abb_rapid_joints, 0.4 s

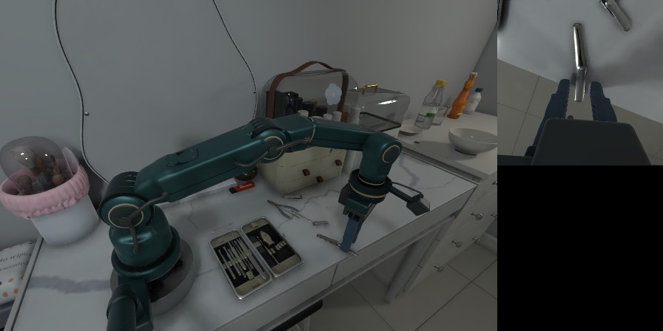R joints 12 65 38 0 77 -120, 392 -122 777, 0 0 -100, 95 32 0, 24. Camera 41 -320 1180, 39 76 -52, 89 -45 0
MoveAbsJ [11.7,64.8,38.4,0.0,76.8,-120.3], vmax, fine, tool0;
g_MoveTo 24.0;

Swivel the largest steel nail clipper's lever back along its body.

MoveAbsJ [11.7,65.5,39.1,-0.1,75.4,-121.1], vmax, fine, tool0;
g_MoveTo 21.0;
